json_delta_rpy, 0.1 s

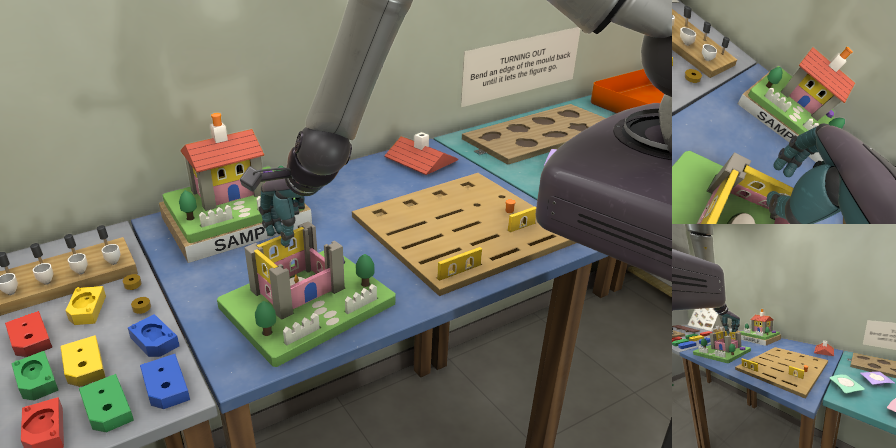R 571 226 100, 7 4 -100, 98 -20 6, 24, tips 15 27 125, 23 67 126, 6 66 125, -10 41 63, -22 41 58. Base. Camera -181 748 671, 64 -56 -52, -67 -74 -4

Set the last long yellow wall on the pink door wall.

{"arm": {"position": {"x": -8.4, "y": -10.4, "z": 6.6}}}
